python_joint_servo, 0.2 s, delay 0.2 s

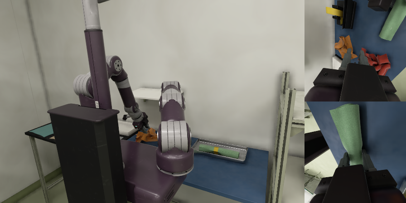R joints -27 64 7 76 12 52 -71, 415 34 851, -34 1 -94, 94 -1 -34, 41. L joints 1 -2 56 106 -1 -14 -89, 458 194 975, 57 0 -82, -82 -1 -57, 26. Torso joints 753. Base. Camera -503 -461 1480, 82 51 -27, 51 -86 -6
right.servo_j([-0.473, 1.110, 0.118, 1.325, 0.207, 0.907, -1.243])
right.gripper.move(0.041)
left.servo_j([0.014, -0.040, 0.976, 1.848, -0.016, -0.248, -1.558])
left.gripper.move(0.026)
torso.move(0.753)
base.move(0.000, 0.000, 0.000)

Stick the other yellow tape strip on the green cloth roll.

right.servo_j([-0.471, 1.111, 0.113, 1.317, 0.205, 0.920, -1.242])
right.gripper.move(0.054)
left.servo_j([0.014, -0.041, 0.976, 1.849, -0.017, -0.248, -1.557])
